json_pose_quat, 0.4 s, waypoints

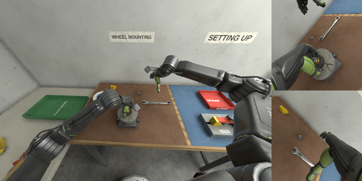R 554 -278 1058, 0 0 -100, 99 -12 0, 96, tips 15 -34 109, 21 127 109, 4 128 110, -13 129 106, -30 123 87. L 446 -66 983, 0 1 -100, -81 59 0, 59, tips 15 -9 125, 21 -84 126, 4 -83 126, -13 -83 122, -27 -82 111. Base. Head -15 40. Camera 106 -24 1432, 74 -20 -65, -26 -97 0
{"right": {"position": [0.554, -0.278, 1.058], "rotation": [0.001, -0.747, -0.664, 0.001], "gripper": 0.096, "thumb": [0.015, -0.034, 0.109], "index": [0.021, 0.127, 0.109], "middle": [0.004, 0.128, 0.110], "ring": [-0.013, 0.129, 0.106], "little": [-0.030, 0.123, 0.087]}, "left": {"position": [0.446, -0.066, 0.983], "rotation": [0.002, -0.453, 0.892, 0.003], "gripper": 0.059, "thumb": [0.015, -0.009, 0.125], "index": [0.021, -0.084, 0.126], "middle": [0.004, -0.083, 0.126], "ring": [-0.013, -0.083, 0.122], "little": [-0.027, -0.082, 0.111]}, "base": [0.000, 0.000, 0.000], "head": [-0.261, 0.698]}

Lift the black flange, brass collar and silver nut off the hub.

{"right": {"thumb": [0.015, -0.035, 0.108], "middle": [0.004, 0.127, 0.111], "little": [-0.030, 0.123, 0.086]}, "left": {"position": [0.446, -0.065, 0.983], "gripper": 0.036, "thumb": [0.015, -0.020, 0.123], "index": [0.021, -0.079, 0.125], "middle": [0.004, -0.076, 0.125], "ring": [-0.013, -0.076, 0.122], "little": [-0.027, -0.078, 0.110]}}
